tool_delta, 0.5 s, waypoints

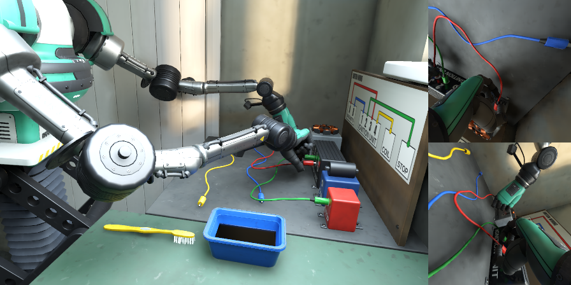R 244 292 698, 59 80 14, 20 -31 93, 6, tips 17 32 107, 18 62 108, 7 44 74, -10 40 66, -22 39 59. L 290 289 910, 78 48 41, 13 -76 64, 7, tips 18 -31 107, 18 -62 107, 7 -44 74, -10 -40 66, -21 -39 59. Base. Camera 329, 0 32 95, 100 -1 0

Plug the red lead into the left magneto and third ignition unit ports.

R500500501500500500494t500505500i501492500m499499500r500500500l500500500 L500497500500500500494t500495500i500507501m500500500r500500500l500500500 B500500500
